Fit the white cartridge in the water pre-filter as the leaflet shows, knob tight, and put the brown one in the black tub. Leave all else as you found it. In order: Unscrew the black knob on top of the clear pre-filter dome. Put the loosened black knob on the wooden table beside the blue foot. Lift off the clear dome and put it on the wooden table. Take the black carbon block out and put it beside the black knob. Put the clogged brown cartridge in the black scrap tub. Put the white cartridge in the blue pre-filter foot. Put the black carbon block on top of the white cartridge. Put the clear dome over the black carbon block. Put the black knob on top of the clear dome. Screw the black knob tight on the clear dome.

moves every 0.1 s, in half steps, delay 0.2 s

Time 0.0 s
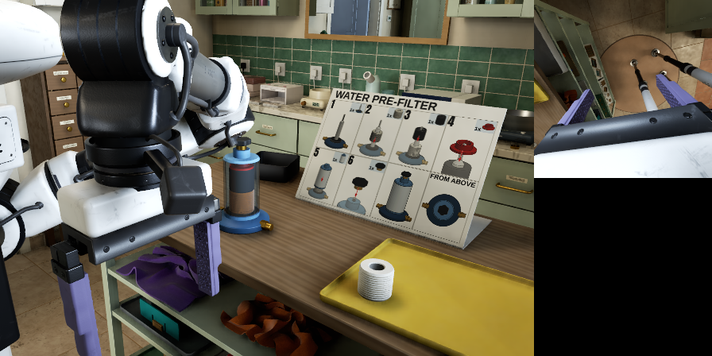C519 R477562335504600500432503426110e482533420

hold
R500496500
R500486500e500486500
R500472500e500470500
R500458500e500458500
R500450500e498454499
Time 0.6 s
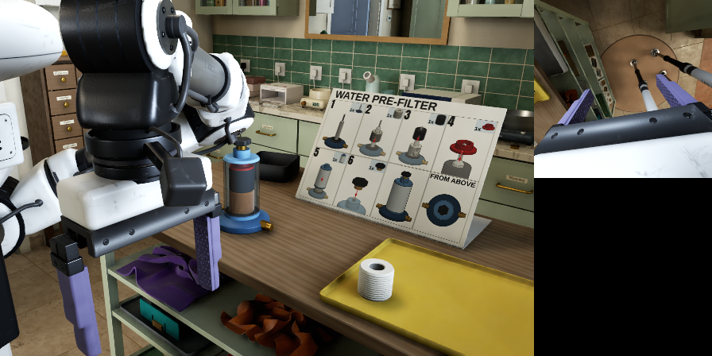C519 R477559335504600500432503426110e482532420

R500450500e498454499
R500454500e498456499
R500460500e500460500
R500462500e500460500
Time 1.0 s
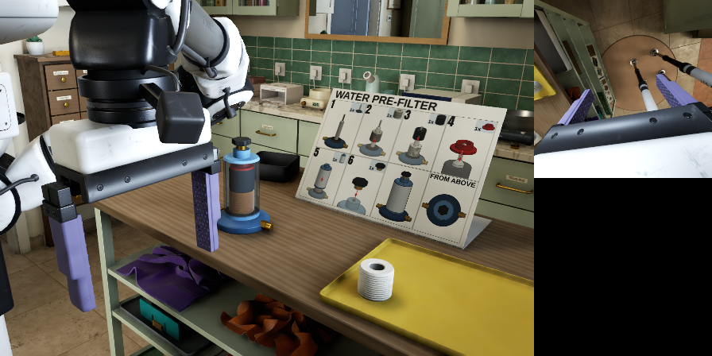C519 R477549335504600500432503426110e482522420

R500462500e500460500
R500458500e500460500
R500460500e500460500
R500462500e500460500
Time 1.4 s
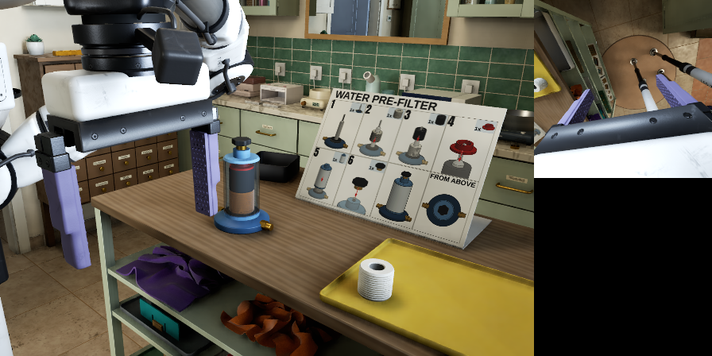C519 R477541335504600500432503426110e482513420

R500462500e500460500
R500464500e502462501
R500474500e503468503
R500488500
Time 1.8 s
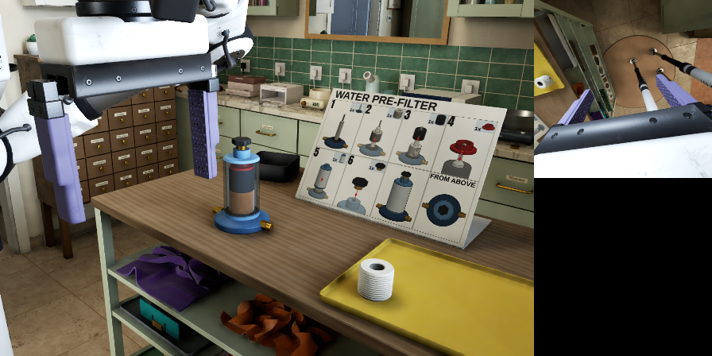C519 R477532335504600500432503426110e482505420

R500498500
hold
hold
hold
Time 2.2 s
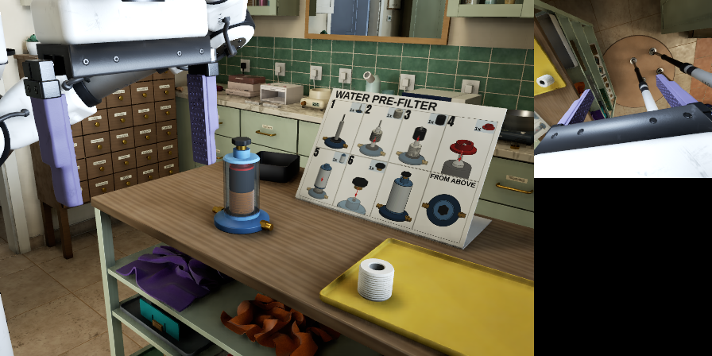C519 R477530335504600500432503426110e482501420

R502508530503512500460
R504518562506524499460
R506524585507530498460e481508580
R507526593508534496500e471502590
R506528597508536496463e460500597
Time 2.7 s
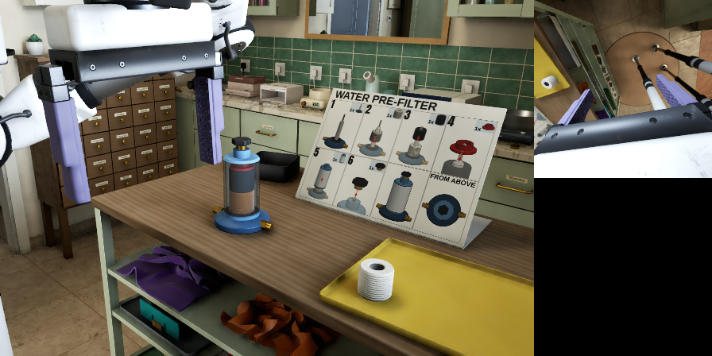C519 R477532341504600502426504432110e482503426

R506530597510538498500e459510595
R507530599508538496500e448508592
R509528597508536496500e436500592
R507526596508536496500e433506589
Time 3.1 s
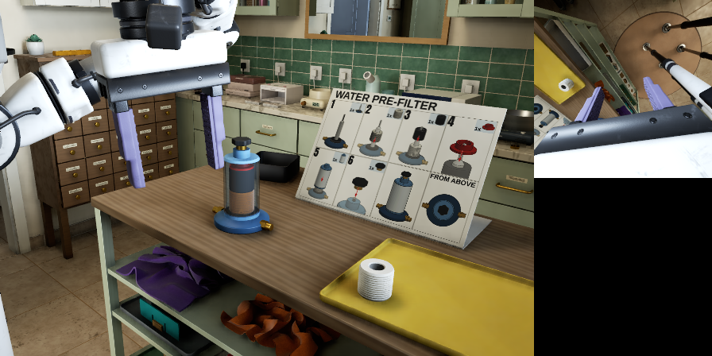C519 R479538362508599506411510455070e475504446

R507526596507538495500e427514587
R509528597505538494500e418518583
R509528597505536494500e406516581
R506524597504538495500e395518575
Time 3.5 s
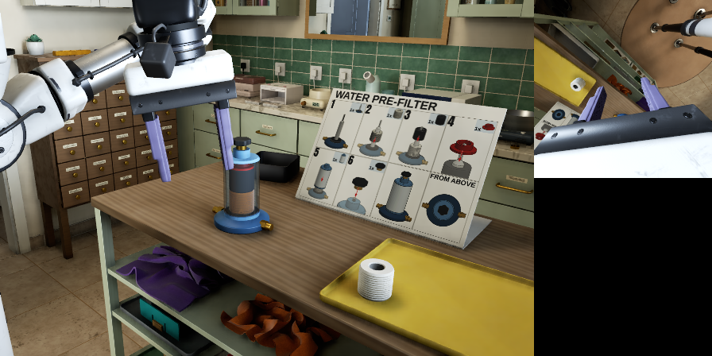C519 R481544383514599508403515482062e460506466

R507522599505538497500e395528569
R509520600504538498500e395534559
R508518602501538498500e392540551
R506516603500538500500e396548542
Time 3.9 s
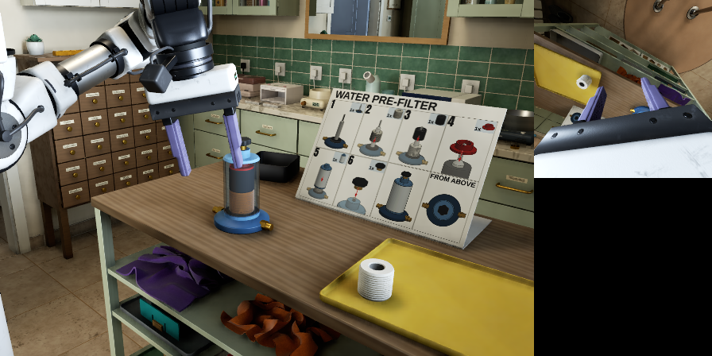C519 R483549404520598506402519510062e439511483

R506514603502538501500e401536530
R506510603502538504500e413532522
R505508605502538504500e433538513
R504508606502538507500e438518506
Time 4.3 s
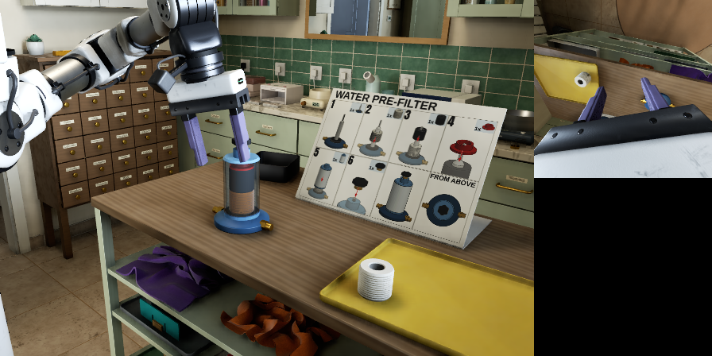C519 R485553426520598500409519537062e416520492

R506506607504538508500e448498501
R506502607505538509500e458480497
R504500606504536511500e470476496
R504498606504536511500e478462492
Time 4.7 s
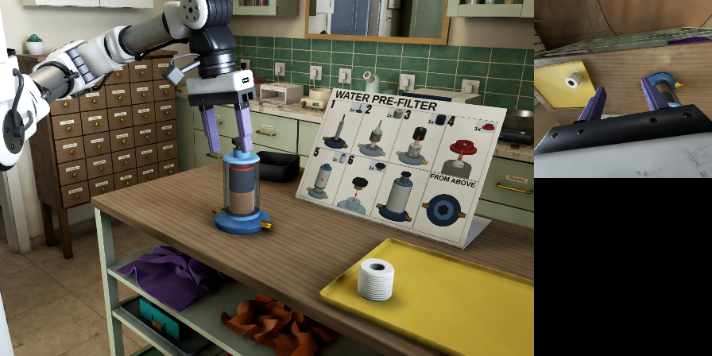C519 R486555449515599496422514561062e403525494

R506498607505538509500e491466492
R506498607508536509500e496462492
R505498605508534509500e505472494
R505498586507530508500
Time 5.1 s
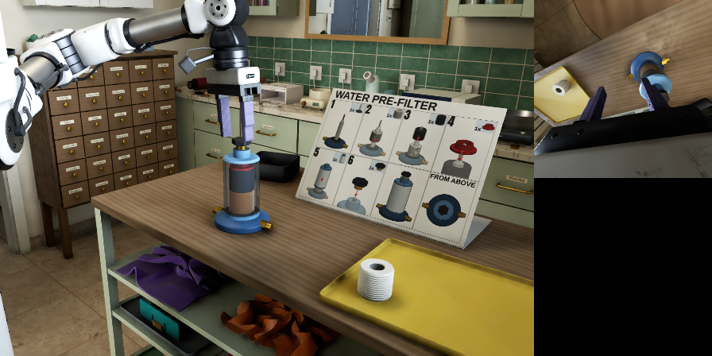C519 R487555472506600496441507580062e398519493

R504500562506522505500
R503500531503512503500
R501500508
hold
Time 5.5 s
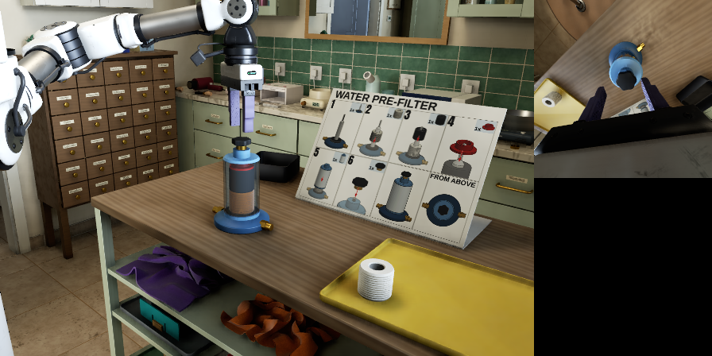C519 R488554491500600499459501591062e399516493

hold
hold
hold
R503522497500496500495
R502542494500494500500
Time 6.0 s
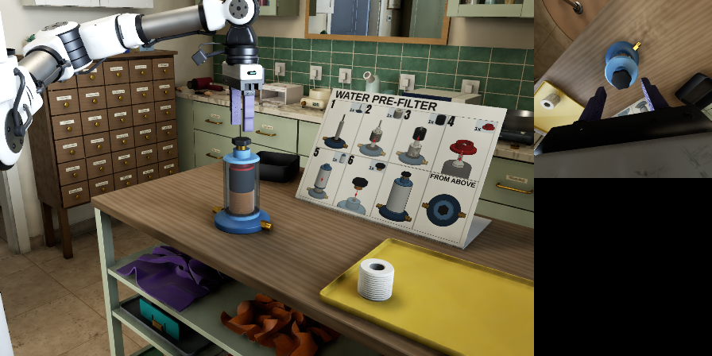C519 R488554492500600500460500592062e400516493

R501546496
R498536496501498498505
R497522497
hold
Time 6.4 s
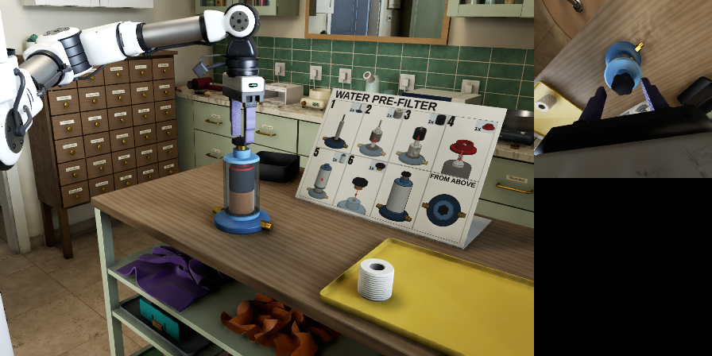C519 R489561491500600500458500591062e399519493

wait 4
R500500500500500500460
R500500500500500500460
R500500500500500500460
hold
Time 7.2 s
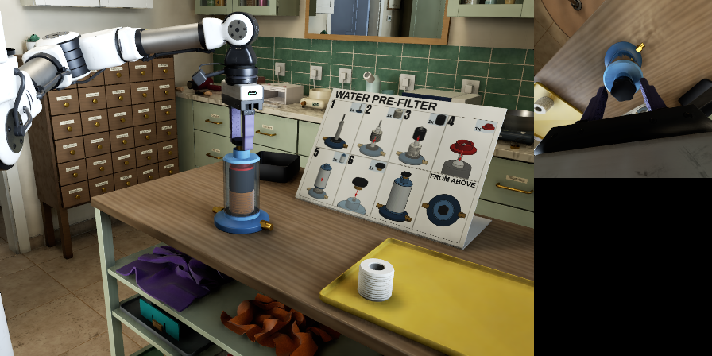C519 R488564491501600500457500591057e398520494

R500500500500500500460
R500500500500500500460
hold
hold
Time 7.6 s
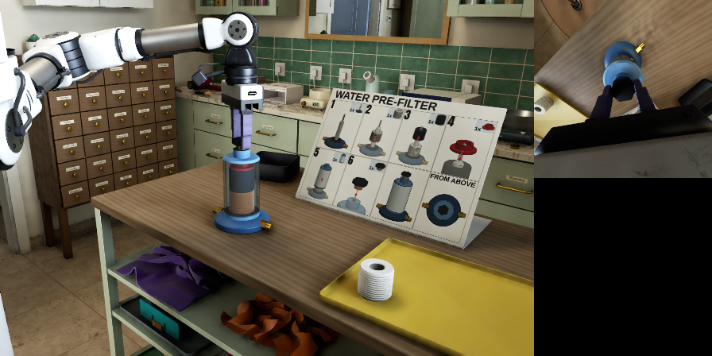C519 R488564491500600500457500591037e398520494

R501502498
R501504498500496500500
R501506498500488500500
R501508498499474502500
R501508498499458502500
R501508498500444500500
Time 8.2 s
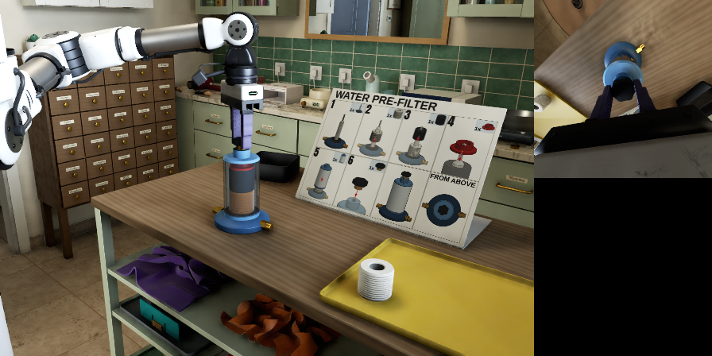C519 R488564491500600500452500588037e398520494

R501508498500432500500
R501508498500420500500
R501508498499408502500
R501508498499396502500
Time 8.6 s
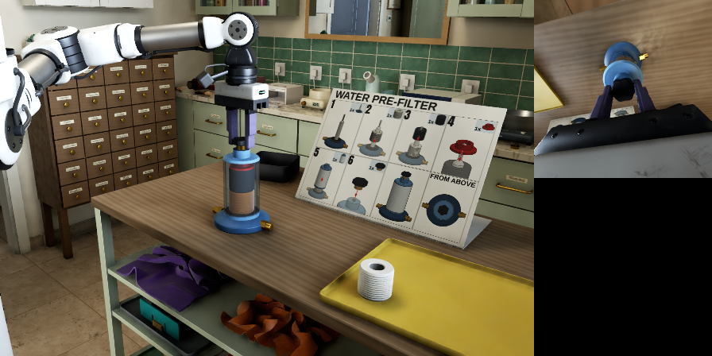C519 R488564491500600500419500559037e398518493

R501506498500390500500
R501506498500390500500
R501504498500390500500
R501504498500388500500
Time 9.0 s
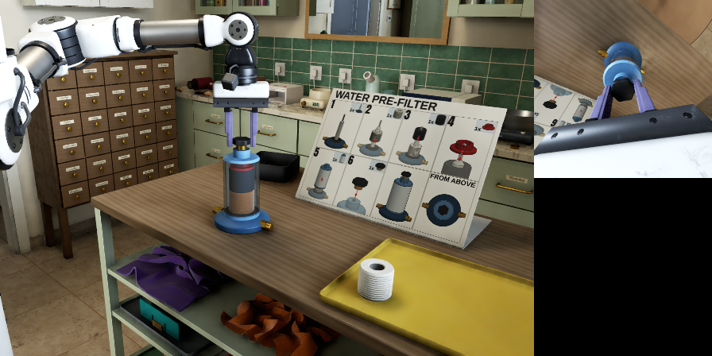C519 R488564491500600500401500487037e398513492

R501504498500388500500
R501504498500388500500e500498500
R501504498500388500500
R501502498500388500500e502504501
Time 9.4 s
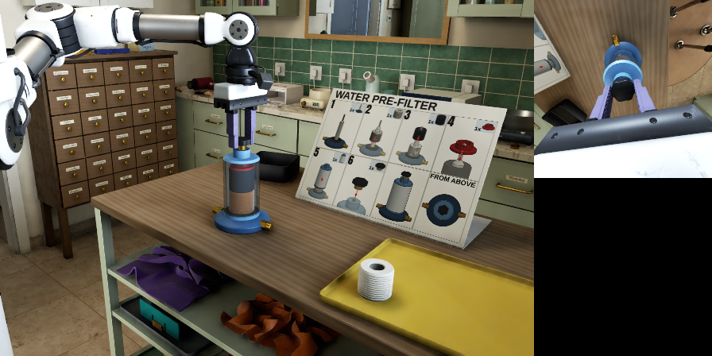C519 R488564491500600501441500419037e398507490

R501504498500388500500e499506502
R501504498500390500500
R501504498500390500500e499504502
R501504498500388500500
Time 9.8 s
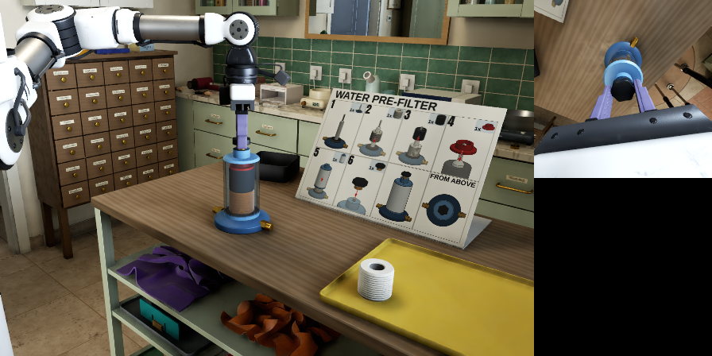C519 R488564491500600500519500402037e398508490

R501504498500388500500e500502500
R501504498500390500500e497510503
R501504498500390500500
R501502498500390500500e499504502
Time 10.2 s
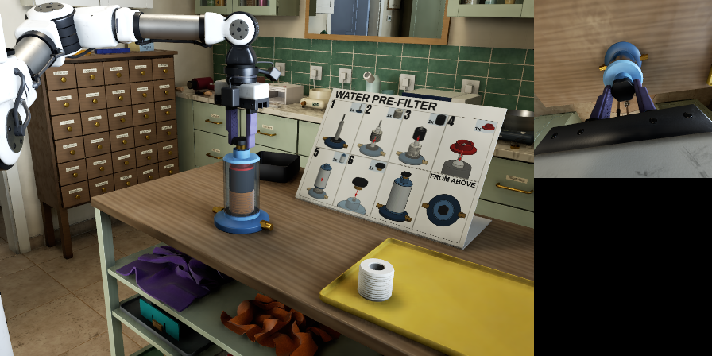C519 R488564491500600500585500447037e398507490

R501504498500388500500e500508503
R501502498500388500500
R501504498500390500500e502504501
R501504498500390500500
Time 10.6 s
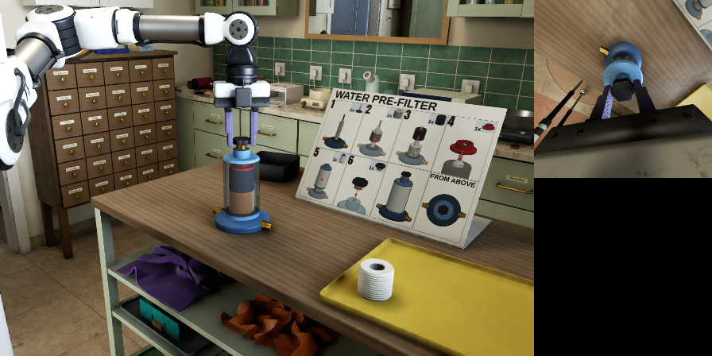C519 R488564491500600500596500526037e398508490

R501504498500414500519e501496498
R501504498500458500500
R501504498500488500500
hold
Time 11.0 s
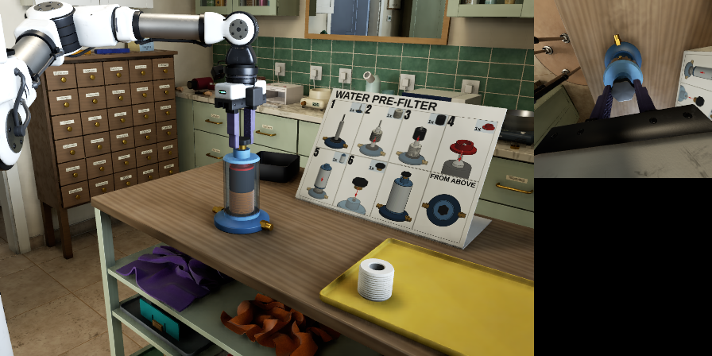C519 R488564491500600500558500581037e398507490

hold
hold
hold
hold
R499500502500546500500
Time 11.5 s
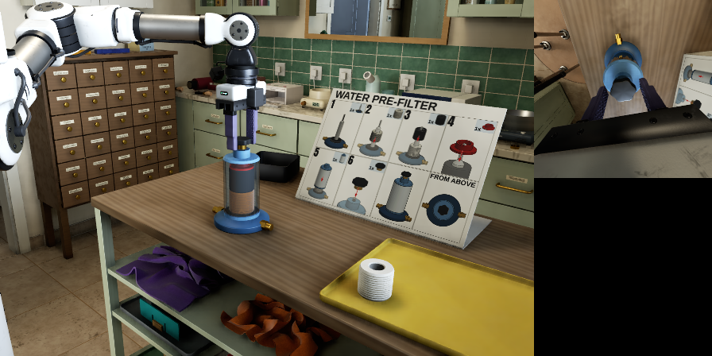C519 R488564491500600500557500583056e398507490

R499500502500590500500
R499500502500606500500
R500498500500608500500
R500500500500608500500
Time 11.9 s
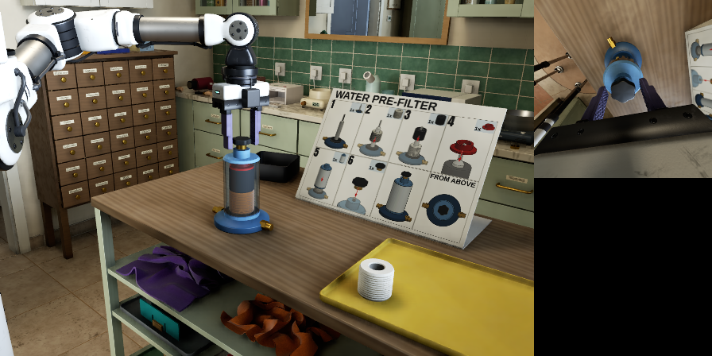C519 R488564491500600500585500552056e397509491

R500500500500608500500
R500500500500608500500e504530508
R500500500500608500500
R500500500500608500500
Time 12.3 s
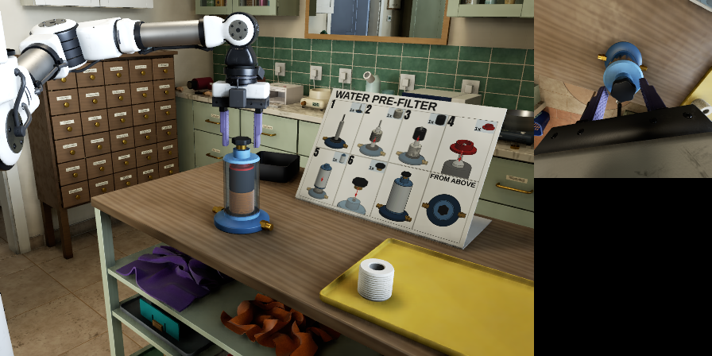C519 R488564491500600500597500475056e398514492

R500500500500610500500
R500500500500610500500
R500500500500608500500e497502500
R500500500500608500500e498494499
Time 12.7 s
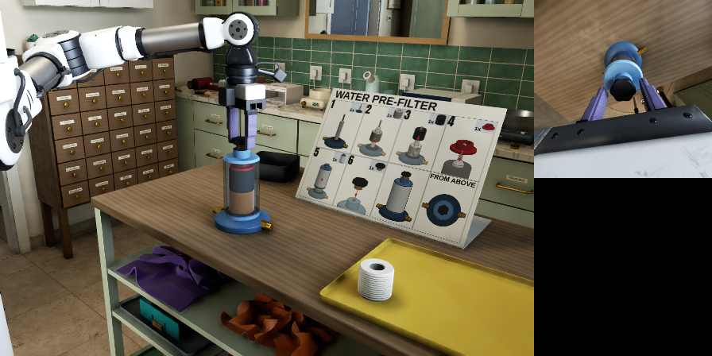C519 R488564491500600500548500412056e399520494

R499500502500608500500
R500500500500608500500
R500500500500608500500e498494499
R500500500500608500500e497486497
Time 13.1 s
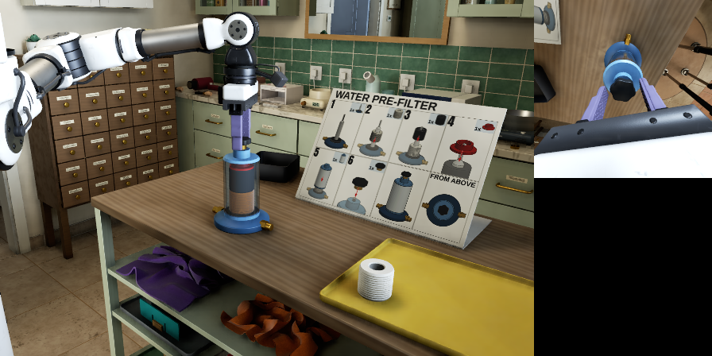C519 R488564491500600500470500404056e399521494

R500498500500608500500
R500500500500608500500
R500500500500608500500e498496499
R500500500499608502500e500486497
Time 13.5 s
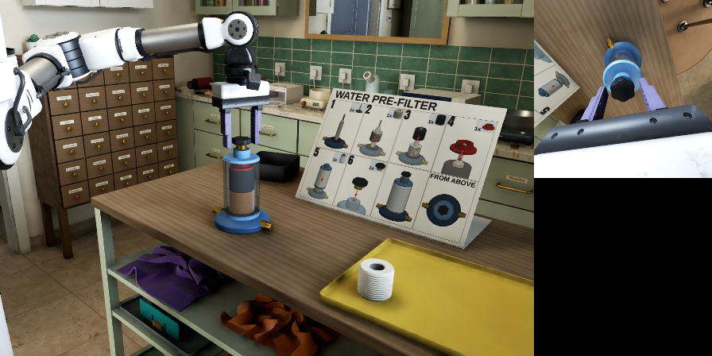C519 R488564491500600500411500455056e399520494

R500498500499608502500
R500500500500608500500
R500502500500608500500e496496499
R500500500500608500500e497486497
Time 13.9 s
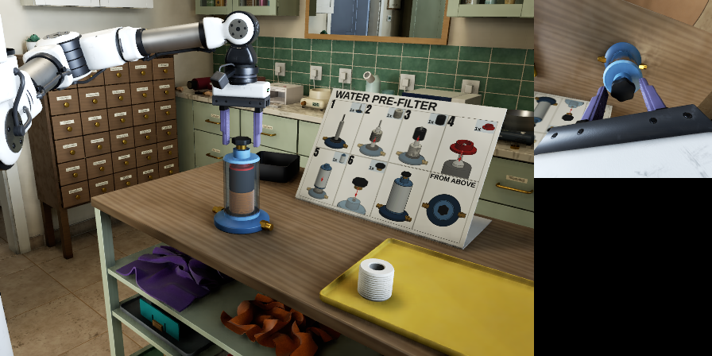C519 R488564491500600500406500533056e399520494

R500498500500602500460
R500500500500564500460
R500502500500524500460
R500500500
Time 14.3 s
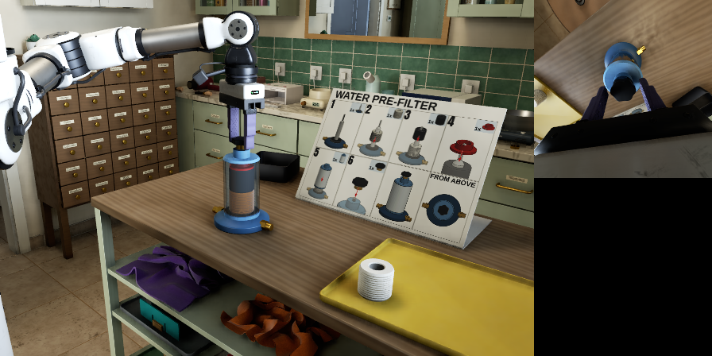C519 R488564491500600500454500589056e399520494

hold
R500500500500500500460
R500500500500500500490
R500500500500500500490
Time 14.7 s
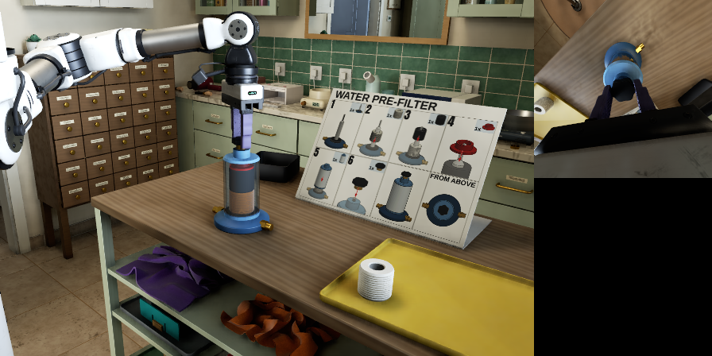C519 R488564491500600500458500591037e399521494

R500500500500500500490
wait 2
R499500502500454500500
R499502502500410500500
R500502500500392500500
R500502500500392500500
R499502502500392500500
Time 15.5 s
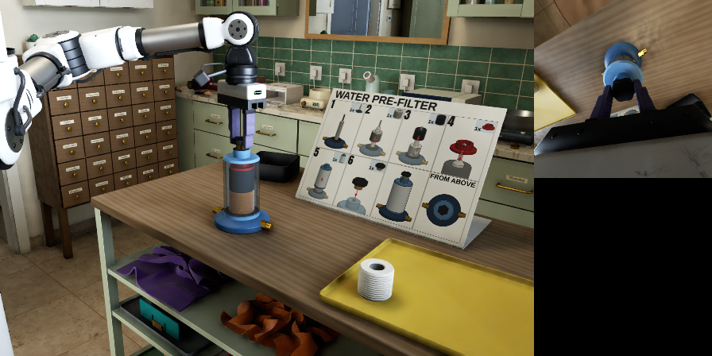C519 R488564491500600500431500573037e398519493

R499502502500392500500
R499502502500392500500
R499502502500392500500e498468490
R499502502500390500500
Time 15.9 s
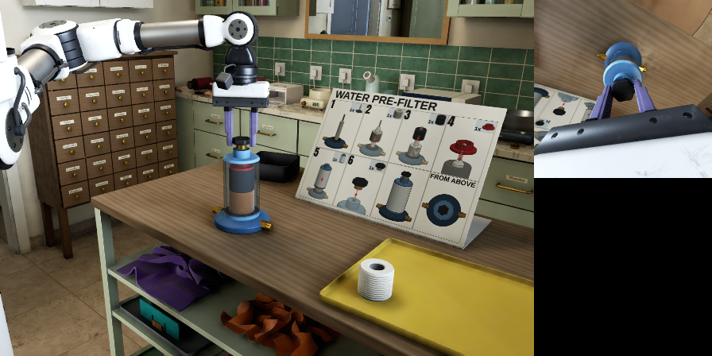C519 R488564491500600500400500501037e398514492

R499502502500390500500
R499502502500392500500e501488496
R499502502499392502500e500500500
R499502502499392502500
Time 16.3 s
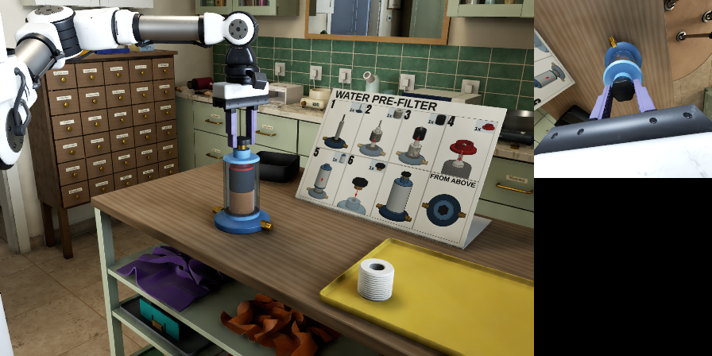C519 R488564491500600500430500428037e397508490

R499502502499392502500e502504501
R497502500499392502500e500508503
R497502500499390502500e500500500
R497502500499390502500e500506503
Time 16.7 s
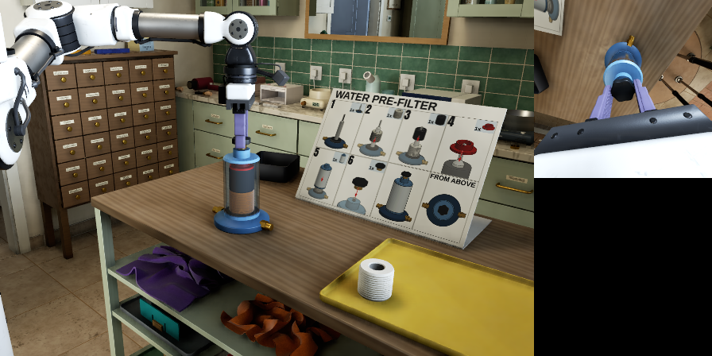C519 R488564491500600500503500400037e397507490

R500502500500392500500
R500502500500392500500e502504501
R499502502500392500500e500510503
R499502502500392500500
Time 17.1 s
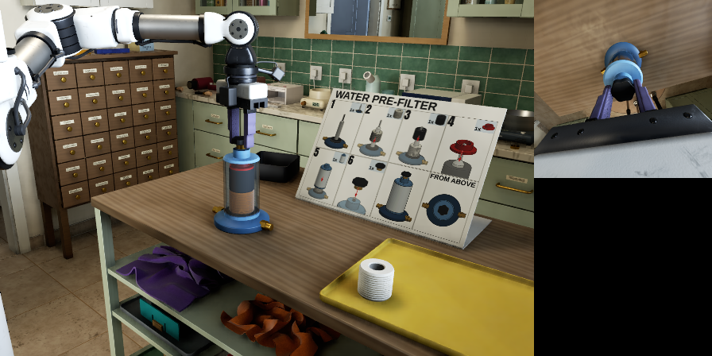C519 R488564491500600500574500433037e397507490

R497502500500392500500e499504502
R500502500500392500500
R500502500500392500500e500500500
R500502500500390500500e500510503
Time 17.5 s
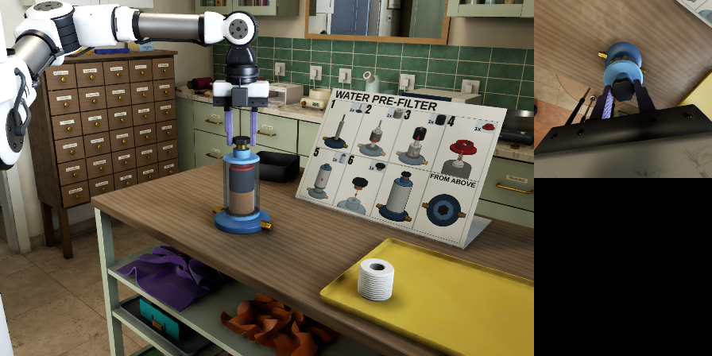C519 R488564491500600500600500507037e397507490

R500502500500398500519
R500502500500436500500
R500502500500476500500
hold
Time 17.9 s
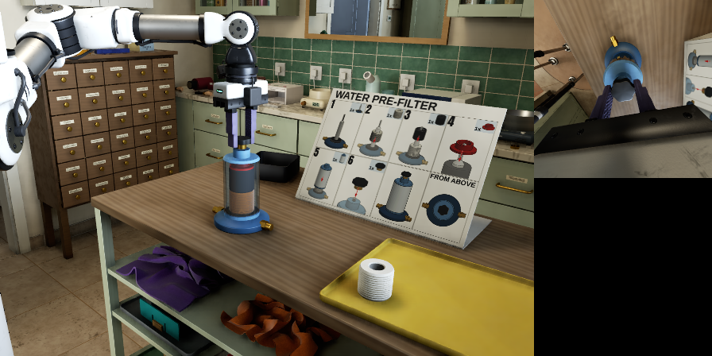C519 R488563491500600500565500576037e397507490

hold
hold
hold
R500502500
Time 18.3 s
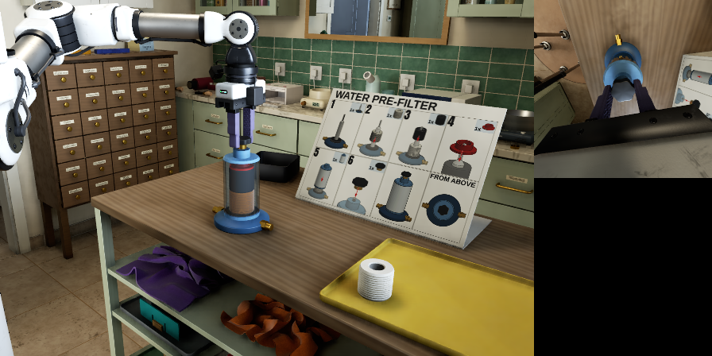C519 R488563491500600500556500583037e397506490

hold
hold
R500500500500544500500
R500500500500590500500
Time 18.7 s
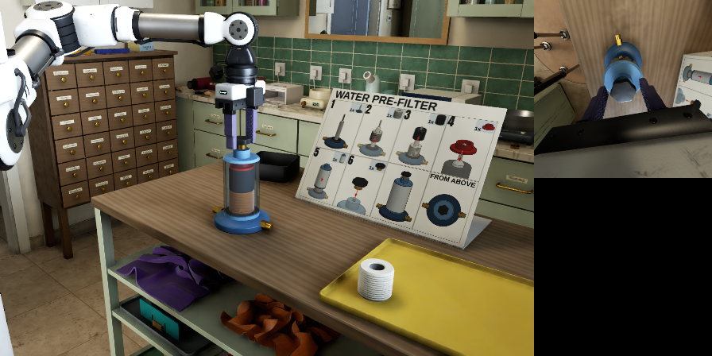C519 R488564491500600500557500582056e397506490

R500500500500608500500e503536513
R500500500500608500500
R500500500500608500500
R500500500500608500500
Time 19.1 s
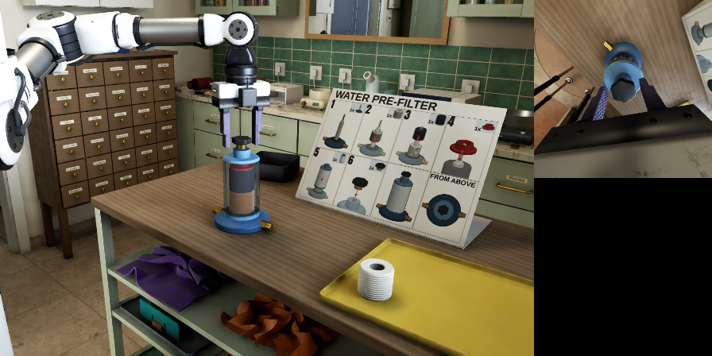C519 R488564491500600500594500534056e397511491

R500500500500608500500
R500500500500608500500
R500500500500608500500
R500500500500608500500
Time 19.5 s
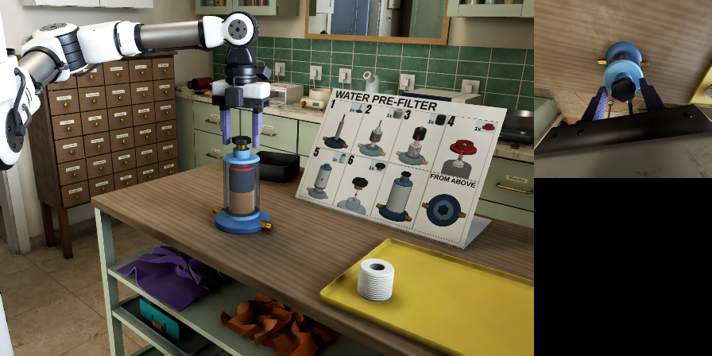C519 R488564491500600500590500456056e398516493

R500500500500608500500
R500500500500608500500e500500500
R500500500500608500500
R500498500500608500500
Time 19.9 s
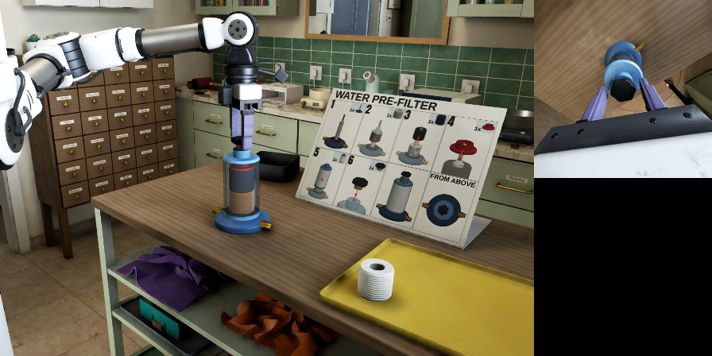C519 R488564491500600500530500405056e399520494

R500500500500608500500
R500500500500608500500e497488497
R500500500500608500500
R500498500500608500500
